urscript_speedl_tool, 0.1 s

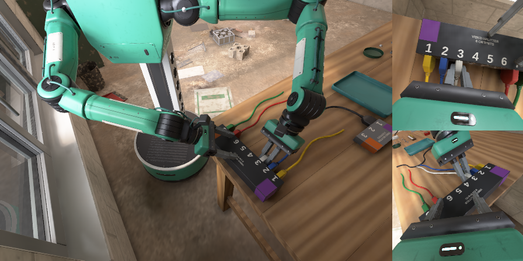R 65 543 359, 86 51 -2, -2 0 -100, 74. L 170 576 320, -41 86 -29, -57 1 82, 14. Camera 603, -7 78 62, 100 9 0

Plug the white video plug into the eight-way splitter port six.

speedl(in_tool([-0.004, 0.011, -0.008, 0.00, 0.00, 0.00]), a=5) # right
rq_move(83) # right
speedl(in_tool([-0.029, -0.004, -0.017, 0.00, 0.00, 0.00]), a=5) # left
rq_move(255) # left
